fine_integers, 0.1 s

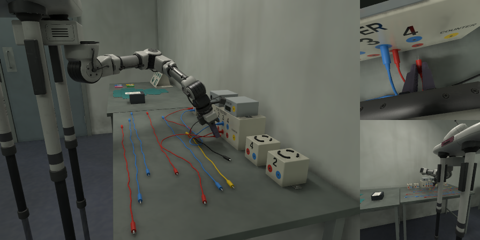R 768 -124 861, 43 0 -90, 0 -100 0, 10. Base. Camera 349 -1072 1239, 25 93 -29, 97 -26 -1
76765,-12374,86128,30630,-39,6899,1027,0,0,0

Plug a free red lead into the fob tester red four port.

77853,-12661,86182,30629,-33,6900,39,1,-2,-1
